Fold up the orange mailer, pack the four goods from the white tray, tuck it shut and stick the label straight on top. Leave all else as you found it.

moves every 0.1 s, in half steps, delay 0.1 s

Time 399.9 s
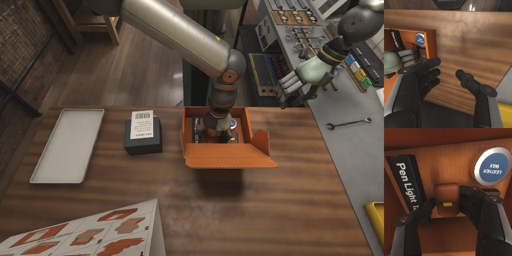C559 R522646331500600500600500499044t500468645i523530647m500530647r477530647e461535349 L579608341474596487597526497029t500524645i523477646m500477646r477477647e651522398

Rt500499500i500501500m500501500r500501500
hold
Ri500501500m500501500r500501500
Rt500499500i500501500m500501500r500501500
Rt500497500i500503500m500503500r500503500
Rt500494500i500505500m500505500r500507500
Rt500493500r500507500
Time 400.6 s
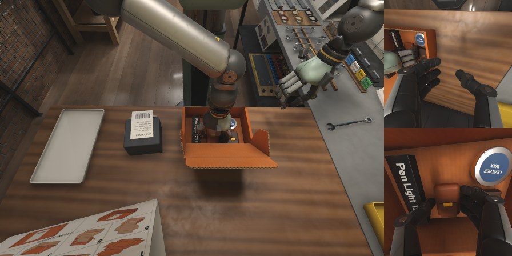C559 R522647331500600500600500499049t500466645i523532647m500532647r477532647e461535349 L579608341474596487597526497029t500524645i523477646m500477646r477477647e651522398

Rr500504500
Rt500498500r500501500
Ri500501500
R498494501t500501500r500499500
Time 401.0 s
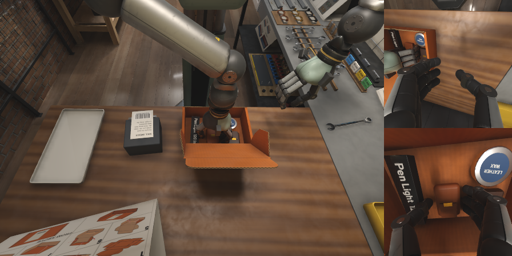C559 R522647331500600500600500499057t500461645i523536647m500536647r477537647e461536349 L579608341474596487597526497029t500524645i523477646m500477646r477477647e651522398

R499472503
R499446503
R499422503
R497410503
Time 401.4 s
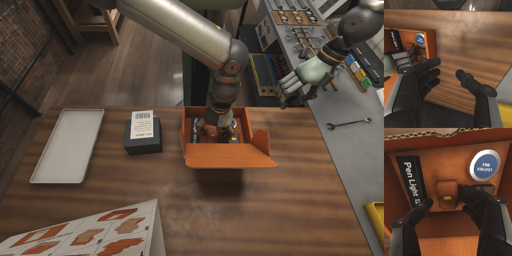C559 R522641331500600500600500499057t500461645i523536646m500536647r477537647e460532349 L579608341474596487597526497029t500524645i523477646m500477646r477477647e651522398

R499414503
R499432503
R496450502e501466506
R496462502
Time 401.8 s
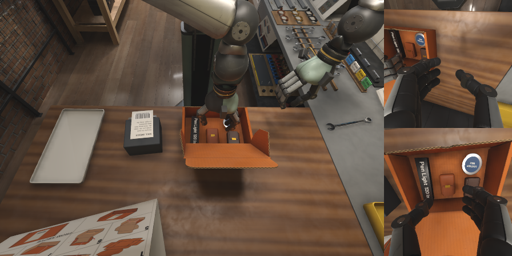C559 R522622331500600500600500499057t500461645i523536646m500536647r477536647e456522350 L579608341474596487597526497029t500524645i523477646m500477646r477477647e651522398

R499478503
R499492503
hold
hold
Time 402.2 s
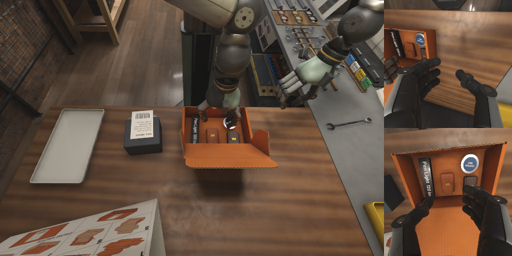C559 R522618331500600500600500499057t500461645i523536646m500536647r477536647e456518351 L579608341474596487597526497029t500524645i523477646m500477646r477477647e651522398

hold
hold
R496500502
R494500501
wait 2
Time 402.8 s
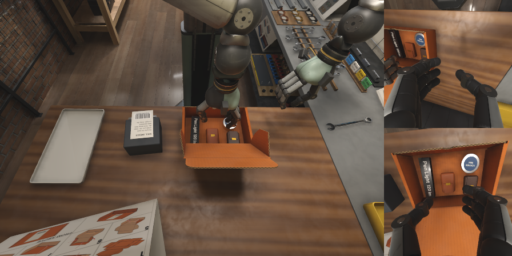C559 R521618331500600500600500499057t500461645i523536646m500536647r477536647e456518351 L579608341474596487597526497029t500524645i523477646m500477646r477477647e651522398

hold
B496502498
B485506494
B471512488
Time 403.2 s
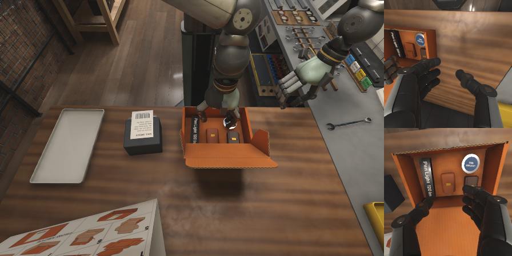C559 R521619332500600500600500499057t500461645i523536646m500536647r477536647e456518352 L578608341474596487597526497029t500524645i523477646m500477646r477477647e651522398

B462516485
B461517485
B470513489
B485507494
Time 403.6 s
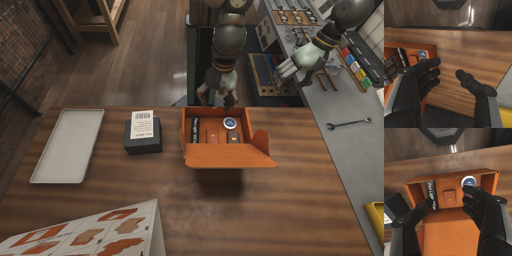C559 R522617350500600499600500495057t500461645i523536646m500536647r477536647e457518369 L580607357473595487596526492029t500524645i523477646m500477646r477477647e654522408

hold
hold
hold
hold
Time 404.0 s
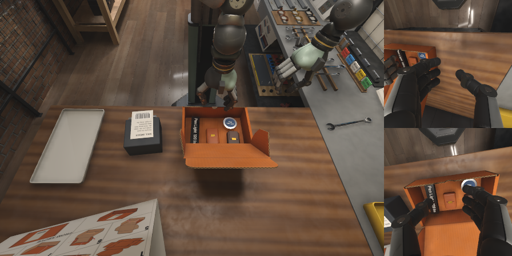C559 R522619348500600501600500494057t500461645i523536646m500536647r477536647e458518374 L579609355473596489596526492029t500524645i523477646m500477646r477477647e654522409

hold
hold
hold
R497502497500500500500
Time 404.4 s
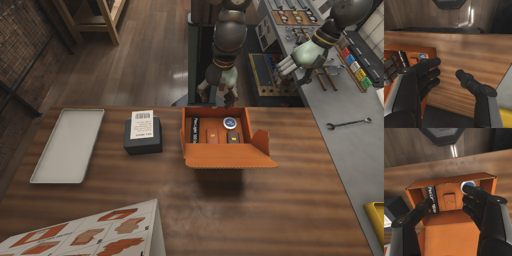C559 R522618351500600500600500494057t500461645i523536646m500536647r477536647e458518374 L580608357473596488596526492029t500524645i523477646m500477646r477477647e655522410

hold
R496498502t500501500i500499500m500499500r500499500 Lt500499500i500501500m500501500r500501500
R491484491500512496500t500505500i500496500m500495500r500495500 L490496502505490502500t500498500
R486470473502526490500i500495500 L481496497512476508500t500494498i500502499m500503499r500503499
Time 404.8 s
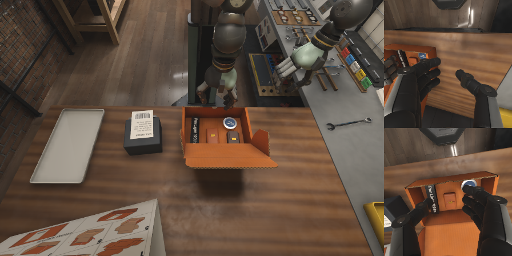C559 R522618350500600500600500493056t500462645i523536646m500535647r477536647e458518374 L579608356473596488596526493029t500524645i523478646m500478646r477478647e655522410

R478460455505538487500t500505500i500495500m500495500r500495500 L469500490518462511500t500499500i500499500m500499500r500501500
R472452442507548481500t500505500i500495500m500495500r500495500 L460500485524452513500i500501500m500501500
R470444433508556479500t500502500i500499500m500499500r500499500 L453500484530446517500
R472438427508560479500t500510498i500495499m500495499r500495499 L451500485531442519500
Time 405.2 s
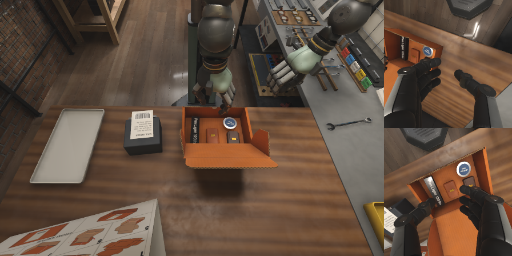C559 R518609339512599502592490462045t500467645i523530647m500530647r477530647e450518375 L573608354467594495591533527026t500522645i523478646m500479646r477479647e652523405

R478438422505560478500t500502500i500498500m500499500r500498500 L453504488532438516500e482512475
R484440420504560479500t500505499i500497500m500497500r500497500 L453506493532438516500
R490444415503560481500t500499500i500500501m500501500r500500501e506496499 L450510496533438516500
R495448410503560481500r500501500 L450516501533438514500
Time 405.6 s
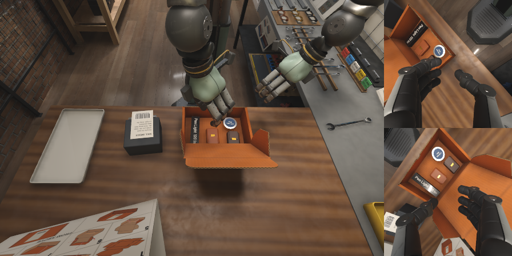C559 R514596320528596498563480425038t500472644i523527646m500527647r477527647e443518376 L562609351457590500563530571025t500522645i523479646m500479646r477479647e648526400

R503450409501556482500i500501500m500501500r500501500 L450524505532436512500
R508456411502552484500t500499501 L450532511533438509500
R511462416502550486500 L447540513532442508500
R511470423503544488500 L445548514529448507500
